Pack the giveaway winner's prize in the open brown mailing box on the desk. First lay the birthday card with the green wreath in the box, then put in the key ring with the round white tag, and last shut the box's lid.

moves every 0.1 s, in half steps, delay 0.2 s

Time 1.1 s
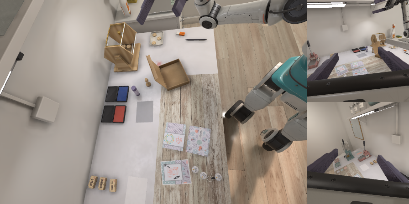C565 R486571343457517411422542546128e539631407 L584620252410508542542496591128e706658230

hold
R500504500 L500504500
R500518500e500518500 L500518500e500518500
R500534500e500534502 L500534500e500536498
R500544500e500544500 L500544500e500544500
R500552500e502550496 L500550500e502546506
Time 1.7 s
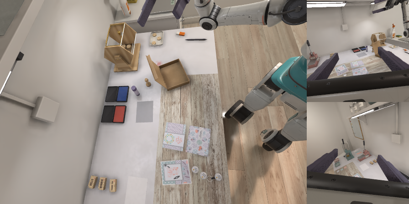C565 R486574343457517411422542546128e539633406 L584623252410508542542496591128e706660230

R500550500e502550496 L500550500e502544506
R500542500e500542500 L500544500e500540502
R500538500e500538500 L500540500e500540500
R500538500e500538500 L500538500e500538498
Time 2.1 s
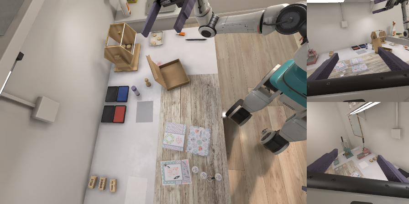C565 R486585343457516411422542546128e540644406 L584634252410508542542496591128e706670231

R500534500e498534502 L500534500e498538496
R500524500e496524506 L500524500e495534490
R500510500 L500510500
hold
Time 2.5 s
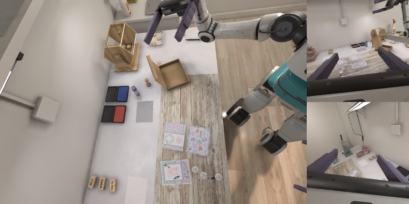C565 R486593343457517411422542546128e540652406 L584642252410508542542496591128e706679231

hold
hold
hold
R501518486504506498500
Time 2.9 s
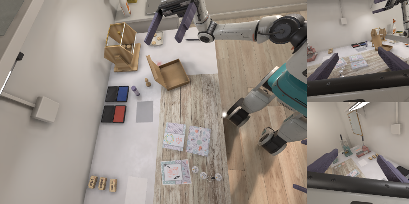C565 R486593343457516411422542546128e539653407 L584642252410508542542496591128e706681230

R502540470508512495493
R503560456512518493500
R504574448515524491488
R504580444517526491500
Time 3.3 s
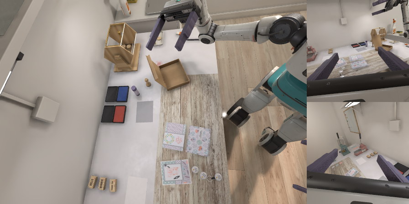C565 R486599339452521415426542553126e540655406 L584642252410508542542496591128e706681230

R506584441517528491495
R506584439517528491500
R508584439517526489495e489468511
R508578445515524489500e480456505
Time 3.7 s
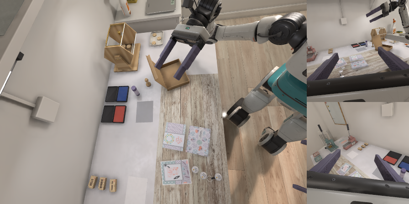C565 R487617326437535431442539572111e543659408 L584642252410508542542496591128e706681230

R504574452515524491495e468472474
R504576452515524491500e458508425
R506580443515526489495e456528395
R510582439517526489500e460514395
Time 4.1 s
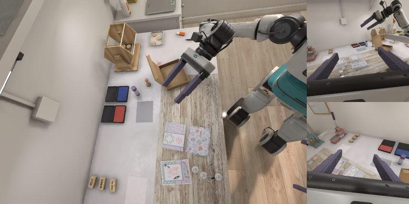C565 R489635314428548449461532586101e539651407 L584642252410508542542496591128e706680230

R511584439519526491494e465494404
R512586441519526491500e471486408
R512586443517526489495e479484405
R512584443517526489500e485480403
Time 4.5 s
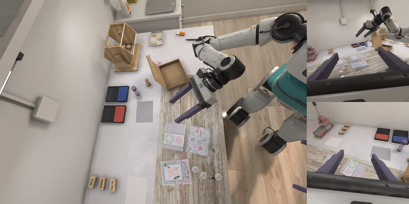C565 R490653301424559472482523596090e530654384 L584642252410508542542496591128e706681230

R514584443517526489496e491476400
R514582445517526489500e499474400
R514576449515524491500e505474407
R511562457514518493500e508476423
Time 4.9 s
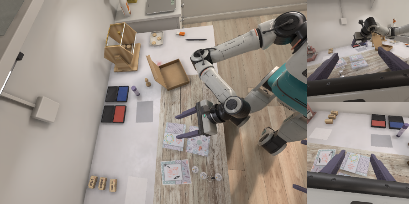C565 R493671288426567497505510599081e526650362 L584642252410508542542496591128e706681230

R508546467510514493500e510482441
R505528482504508496500e506486467
R503512492500502498497e501494490
R502502498500500498497
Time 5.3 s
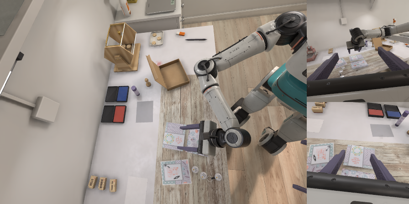C565 R495683279430570514520500598081e528645344 L584643252410508542542496591128e706681230

R500500500500498498497
hold
hold
hold
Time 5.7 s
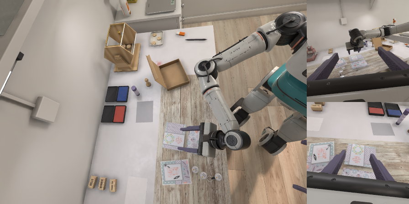C565 R495684279431571514519500598078e528644343 L584642252410508542542496591128e706681230

R486512503e496494506
R472526506e493486513
R459540509e491482515
R451550512e491482515
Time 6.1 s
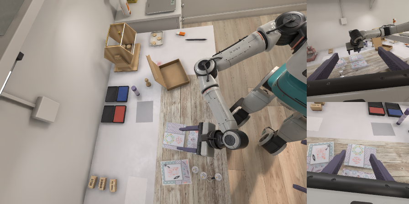C565 R493686279431571514519500598078e527643344 L584642252410508542542496591128e706681230

R447550512e491480515
R451546512e494484504
R466538507498502500500e498494502
R482530503498502500496
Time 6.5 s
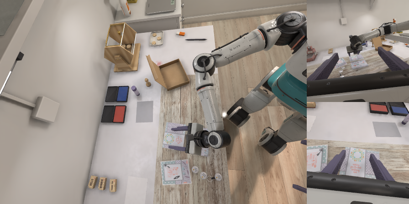C565 R482697282431571514520500598078e525639347 L584643252410508542542496591128e706681230

R492526501
R498522500
R500514500500498500496
hold
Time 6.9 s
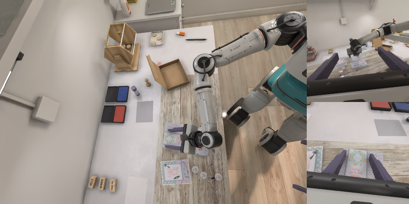C565 R478703283430570514521500598074e526640346 L584642252410508542542496591128e706681230

R502512502500500498496
hold
R502512502500500498496
hold
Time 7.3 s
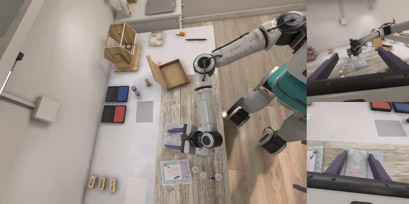C565 R478703283430570514520500598068e526640346 L584642252410508542542496591128e706681230

R502512502500500498496
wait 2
R505496510508498495500
R507478518516496495500
R508456527526494494500
R511442535530492496500
R516446553526488496500e488458527
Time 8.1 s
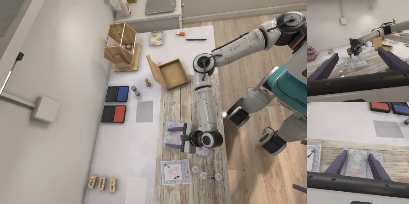C565 R479701285431570517519494598068e525638347 L583643252410508542542496591128e706681230

R521460571520486497500e482450559
R524476582512484499500
R527490590508482499500
R527492592506482500500
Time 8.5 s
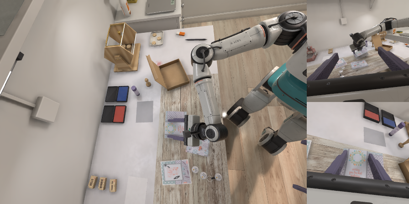C565 R482690296431568523509476597068e523629353 L584642252410508542542496591128e706681230

R527492592504482500505
R527494590504482500500
R523496591502482500500
R515498587500486500500
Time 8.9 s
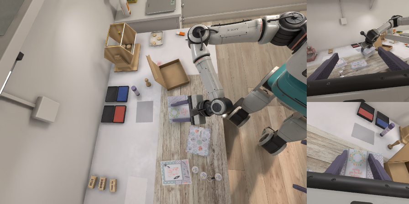C565 R488687316428567516495472596068e522627377 L584642252410508542542496591128e705681230

R506500584498488498500
R498502578496490498500
R492504575494492498500
R487506571494494498500
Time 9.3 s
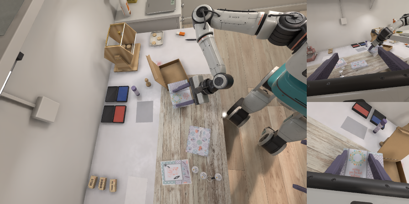C565 R492687335427568507483472594068e531626403 L584642252410508542542496591128e705681230

R485506571492494499500
R485504571492494497500
R485504571492494499500
R485504571492494499500e596500555
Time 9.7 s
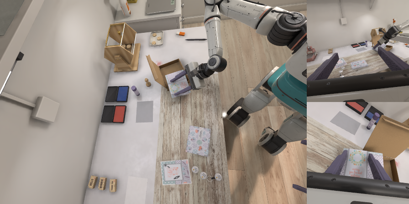C565 R490688352427569499477477595068e548625425 L584642252410508542542496591128e705681230

R485508569492494497500e590502545
R486520557488496497500
R489532543484496495500
R494542523482498495500
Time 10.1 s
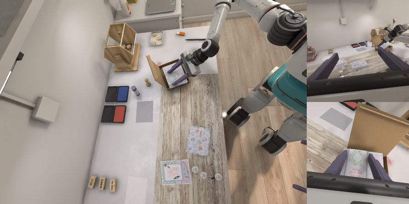C565 R486689367429570491472484595067e569625438 L584642252410508542542496591128e706681230

R498548504482500495500
R500538496488500497500
R500524496496500496512
R500512498
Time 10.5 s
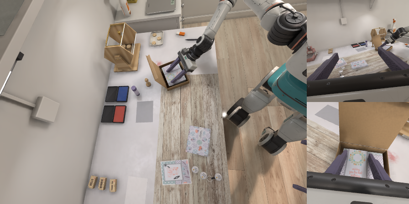C565 R485698373432570481470497595067e576625441 L584642252410508542542496591128e706681230

R500504500500500500500
hold
hold
hold
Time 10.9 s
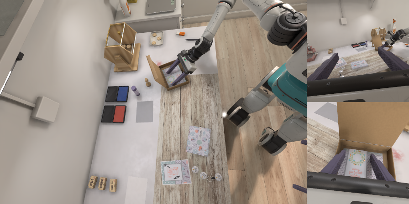C565 R485701373432571479470500595079e575625440 L584642252410508542542496591128e706681230

hold
R502478500
R506456498
R508446479500498500500
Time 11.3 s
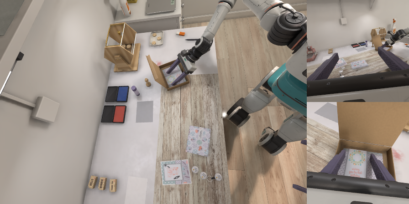C565 R485701373432571479470500596079e575625440 L584642252410508542542496591128e706681230

R509444455498494502500
R504464425498492502500
R501484404498492502500
R500496396498490502500
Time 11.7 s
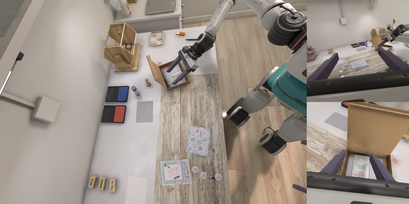C565 R487689366432570477468500595079e576623441 L584642252410508542542496591128e706681230

R500498396498490502500
R500498396498490502500
R500498396498488504500
R502496398498488504500
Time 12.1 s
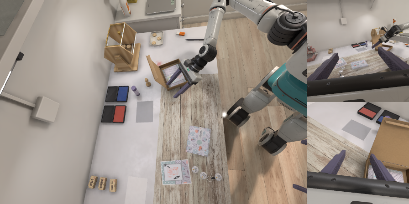C565 R487688343433569471461501592079e559625433 L584642252410508542542496591128e706681230

R506496397498490502500
R512498397496490502500
R516498398496488504497e440496424
R523498400498488504500
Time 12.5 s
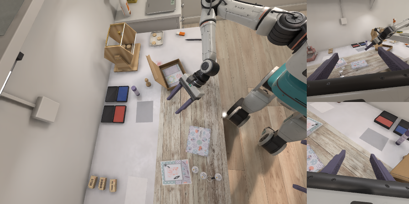C565 R487687319434567465453501589079e541625418 L584642252410508542542496591128e706681230

R529496400498488502500
R539498403498488502500
R543496407496488504493
R551496410496486502500e476502418
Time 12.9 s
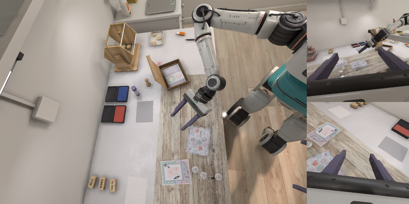C565 R493687297436565458446501584076e529625400 L584642252410508542542496591128e706681230

R558496413498486502496e480500417
R564496421498488504500e484502419
R571498425496488504494
R577496428496488502500
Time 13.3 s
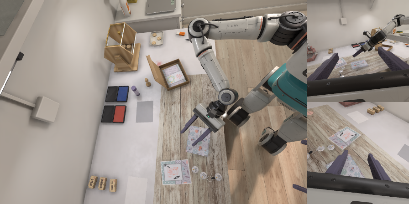C565 R505686277439562451438501578065e523626381 L584643252410508542542496591128e706680230

R579498432498488502495e500508418
R579498434498488502500e506506415
R577496434498488502496e510508419
R574496438498488502500e514512425
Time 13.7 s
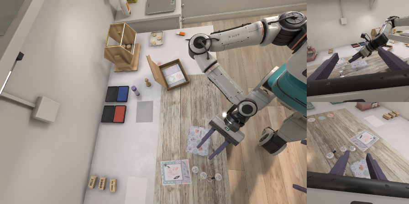C565 R522685261442560445431501573054e522628363 L584642252410508542542496591128e706681230

R570498445498488504500e517510431
R555500456498492502500e516508445
R536498469498494500500e511502465
R519498485
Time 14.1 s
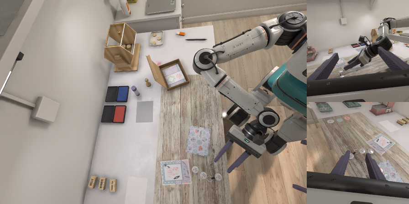C565 R538685248446558439425500566050e525630345 L584643252410508542542496591128e706681230

R506500496500498500497
hold
hold
hold
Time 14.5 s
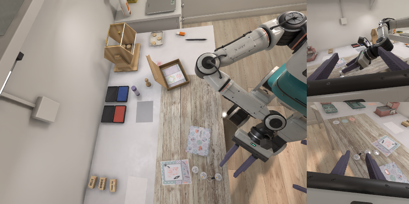C565 R541685245447558438424500565049e526631340 L584642252410508542542496591128e706681230

hold
R493514492
R485530481
R478546474
R474554468
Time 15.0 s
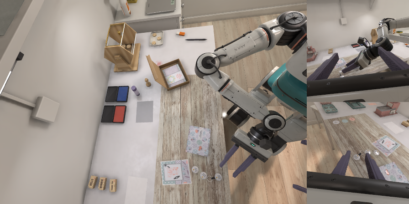C565 R540686244447558438424500565047e526631340 L584642252410508542542496591128e706681230

R476552470498500502500
R480544477498500502497e509520487
R487534487500500500500e505504490
R493524492500500500497e503496490
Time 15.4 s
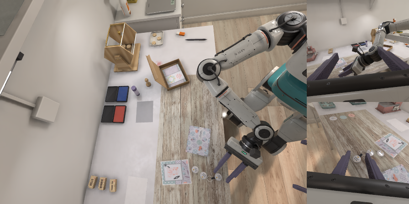C565 R535697238447557438424500565047e528637338 L584642252410508542542496591128e706681230

R498512496500500500500
hold
R500500500500500500497
hold
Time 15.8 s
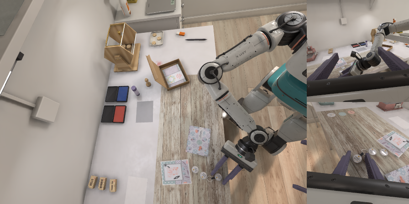C565 R533703236446557438424500565044e529638336 L584643252410508542542496591128e706681230

R500500500500500500497
hold
R500500500500500500497
hold
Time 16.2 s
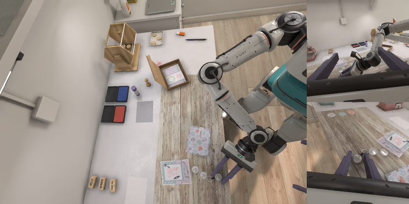C565 R533703236446557438424500565038e529638335 L584642252410508542542496591128e706681230

R500500500500500500497
hold
R500500500500500500497
hold
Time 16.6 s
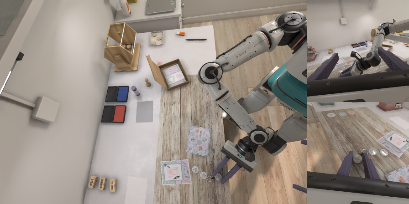C565 R533703236446557438424500565032e529638335 L584642252410508542542496591128e706681230

R500496500500500500497
R500478500
R498456500500500500497
R492436507500502498497
R483428517500502500497e486450521
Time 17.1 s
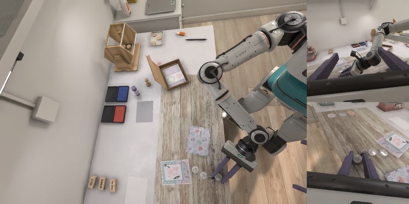C565 R533700236446557437424500565031e529637336 L584642252410508542542496591128e706681230

R463446539500504500497
R442470560502508500497
R431488573500508500497
R429496575500508500497e482488586
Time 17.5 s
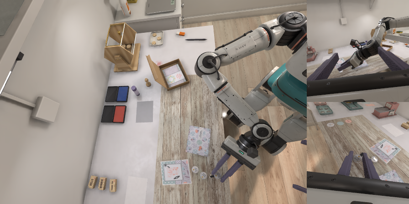C565 R529687240445557438425500566030e525628342 L584642252410507542542496591128e706681230

R427502576500510500497e488488583
R427502576500510500497e494496585
R430500579500510500497e499494588
R432500581500510500497e504492586
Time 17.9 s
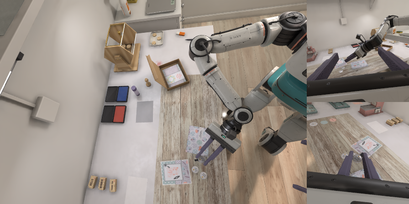C565 R513685257441557442430500571030e522626361 L584642252410508542542496591128e706681230

R438500583502510500497e510498583
R442500587502510500497e515496587
R451500592500510500500e523496589
R457498595500510502500e529498590
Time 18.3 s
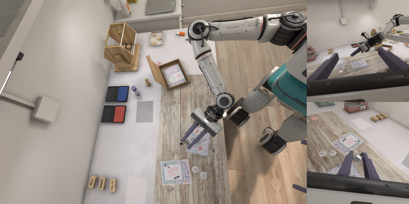C565 R498685275438557447435500576030e523625381 L584642252410508542542496591128e706681230

R463500597500510502497e535500588
R467500599500510500497
R476500602500510500497
R482498602500508500500
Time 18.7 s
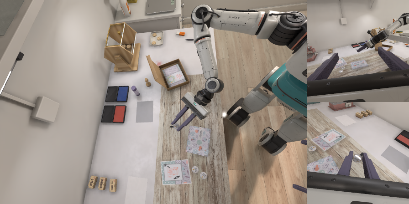C565 R489685296433557451441500581030e529624401 L584642252410508542542496591128e706681230

R488500603500508500497
R492500603500510500497
R498500602502508500500
R502500604502508500500
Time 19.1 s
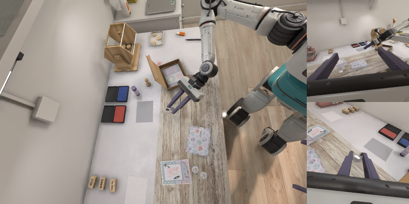C565 R484685319431557456446500584030e543626420 L584642252410508542542496591128e706681230

R504500604500508500500e597504561
R504500604500508500500
R504500604500508500497
R506500604500508500500
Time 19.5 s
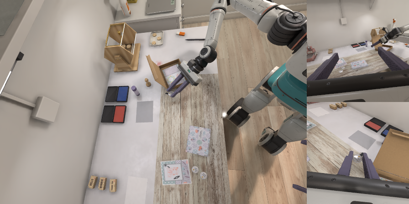C565 R485685343428557461452500588030e563626435 L584642252410508542542496591128e706681230

R506500604500508500500
R503504600500508500500e579486516
R502524582500506500500e559508510
R504546558500506500500e540532505 Le500498500
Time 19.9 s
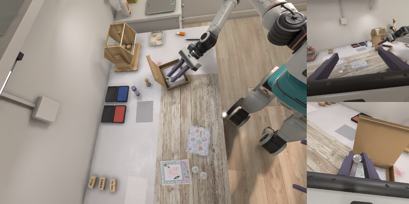C565 R486685366426557465457500590030e584622443 L584642252410508542542496591128e706681230

R510556529e530552502
R518554505e528564498
R520542495e522550496
R518530493500498498515e516530497
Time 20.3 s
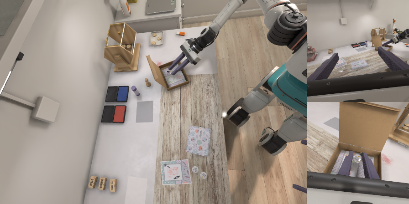C565 R488693379424557467461500592030e595628444 L584642252410508542542496591128e706681230

R510516495e506514498
Re500500500
R500502500
hold
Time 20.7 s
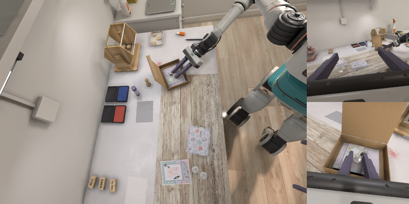C565 R491700378425557467460500592030e598637443 L584642252410508542542496591128e706681230

R500500500
hold
hold
R504478502
R504454504500500500489
